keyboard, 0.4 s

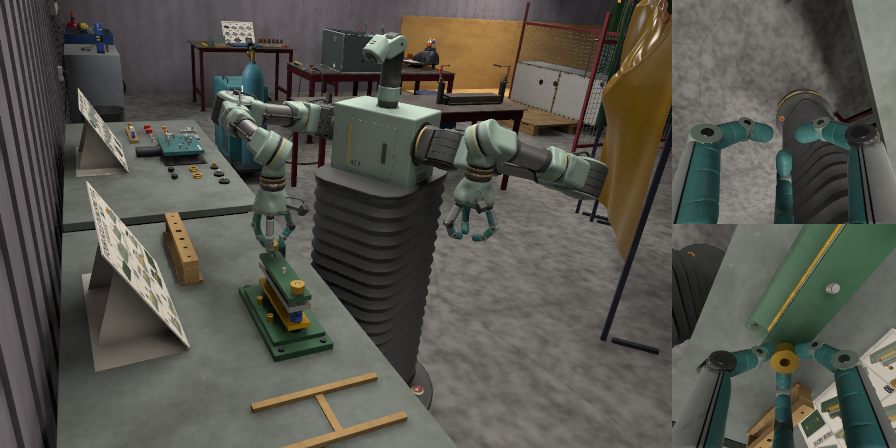R -119 593 1170, 0 100 -1, -87 0 -49, 25, tips 0 -20 146, 19 10 146, -17 9 146. L 343 522 1127, 0 100 1, -91 0 -42, 27, tips 0 21 132, 19 -11 133, -19 -11 133. Base. Camera 753, 3 41 91, 100 -7 0

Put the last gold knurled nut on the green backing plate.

R> d1 f8 x15 L> x1
